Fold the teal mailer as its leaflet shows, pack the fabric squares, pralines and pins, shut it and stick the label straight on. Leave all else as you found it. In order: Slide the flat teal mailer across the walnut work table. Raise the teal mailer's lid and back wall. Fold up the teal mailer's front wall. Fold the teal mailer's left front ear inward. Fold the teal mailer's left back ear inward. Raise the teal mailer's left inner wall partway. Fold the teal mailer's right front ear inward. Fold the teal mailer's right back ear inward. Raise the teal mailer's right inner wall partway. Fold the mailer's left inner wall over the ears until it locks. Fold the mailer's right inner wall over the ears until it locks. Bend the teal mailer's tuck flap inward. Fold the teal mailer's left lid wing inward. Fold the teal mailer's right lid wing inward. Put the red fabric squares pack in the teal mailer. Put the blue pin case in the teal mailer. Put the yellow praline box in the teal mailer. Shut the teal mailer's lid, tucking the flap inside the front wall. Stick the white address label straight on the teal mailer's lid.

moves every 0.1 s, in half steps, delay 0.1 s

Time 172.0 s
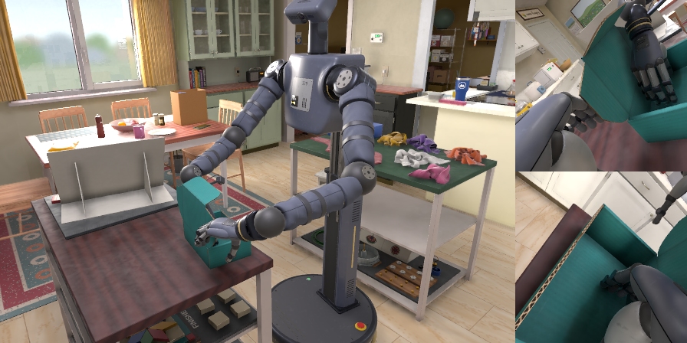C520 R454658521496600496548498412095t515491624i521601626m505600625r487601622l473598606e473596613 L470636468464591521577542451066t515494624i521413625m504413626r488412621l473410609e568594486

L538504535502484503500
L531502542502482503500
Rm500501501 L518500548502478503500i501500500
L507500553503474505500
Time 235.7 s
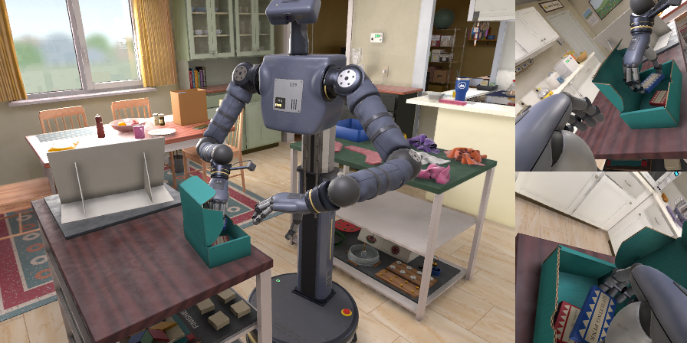C520 R465642518489599494500494400070t515505625i521590625m504591625r488590622l473587609e445608620 L507617465462591518583542463071t515496625i521410626m504410625r488409621l473409608e601589498

R495552496509500484500
R496536498505500489500
R500520500
R501512502500500500500
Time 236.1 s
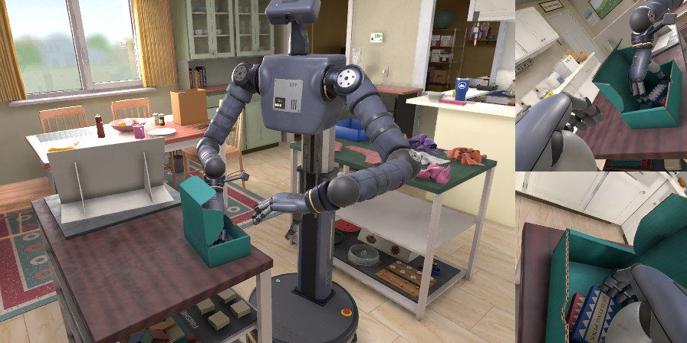C520 R464652517500600500500500400070t515505625i521590625m504591625r488590622l473587609e446609619 L507617465462591518583542463071t515496625i521410626m504410625r488409621l473409608e601589498

R501510502
R500508500
hold
hold
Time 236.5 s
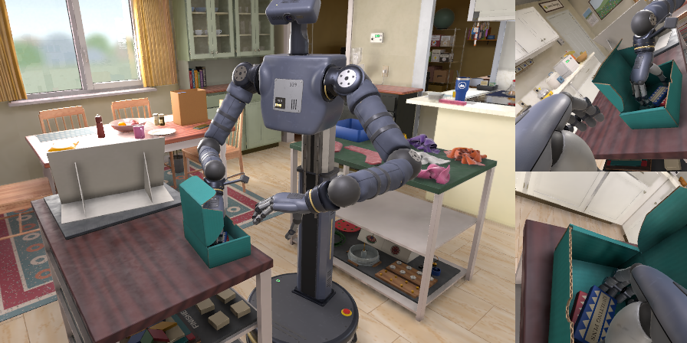C520 R465654517500600500500500400070t515505625i521589625m504590625r488590622l473587609e446609620 L507617465462591518583542463071t515496625i521410626m504410625r488409621l473409608e601589498

R500500500r499498500
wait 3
Rt500513500i500493501m501497500
Rt500505500i500497500m500499500r500499500
Rt500499500i500501500m500501500r500501500
Rt500498500i500502500m500502500r500502500l500502500
Rt500497500i500503500m500503500r500504500l500503500
Rt500496500i500504500m500504500r500505500l500504499
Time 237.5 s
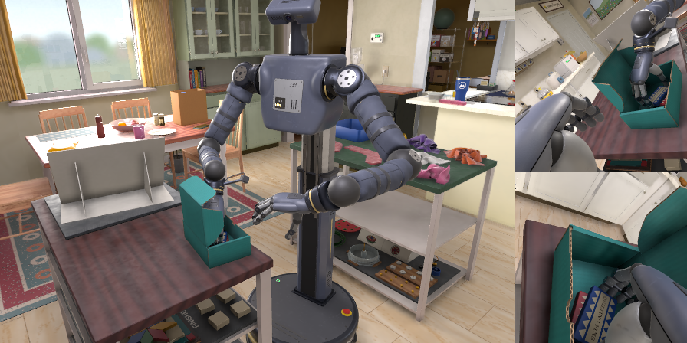C520 R465654517500600500500500400074t515503625i521591625m504592625r487591622l472587609e446609619 L507617465462591518583542463071t515496625i521410626m504410625r488409621l473409608e601589498

Rt500494500i500506500m500506500r500507500l500510496
Rt500495500
Rl500506498
Rl500502499
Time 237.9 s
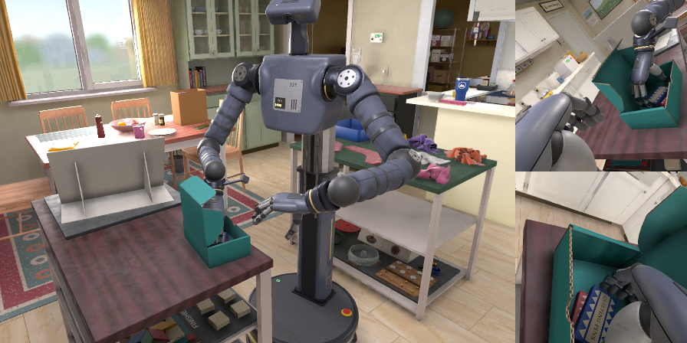C520 R465654517500600500500500400086t515497625i521598625m504597625r487598622l472597606e446609619 L507617465462591518583542463071t515496625i521410626m504410625r488409621l473409608e601589498

Rt500499500
R500486500498500504500
R501470502496500508500
R502460503495500511500
